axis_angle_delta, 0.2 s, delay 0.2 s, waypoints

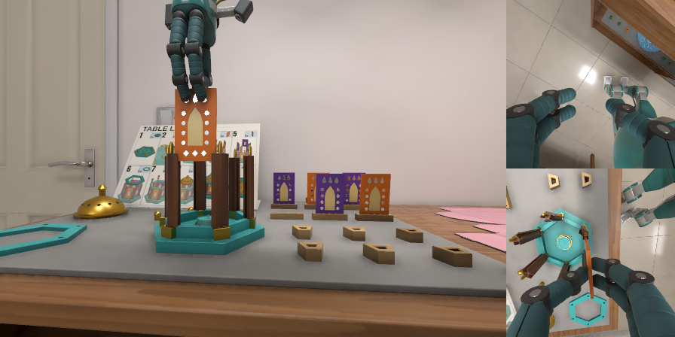R 504 -94 233, -7 4 -100, -86 51 8, 0, tips 0 -8 144, 12 6 146, -12 7 146. L 327 324 235, 0 0 -100, 0 -100 0, 35, tips 0 27 145, 12 -25 146, -12 -25 146. Base. Head -25 0. Camera 180 -38 124, 91 -42 0, -42 -91 0

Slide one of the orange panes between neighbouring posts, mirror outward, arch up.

right position: 0.0 0.1 -5.2; rotation: -0.33 -0.72 0.60 0.9; thumb: 0.0 2.3 -1.4; index: 0.0 -2.0 -1.0; middle: 0.0 -1.9 -1.0
left position: 0.0 -0.1 0.0; gripper: 3.6; thumb: 0.0 0.0 0.0; index: 0.0 -0.1 0.0; middle: 0.0 -0.1 0.0
head: 0.6 0.0
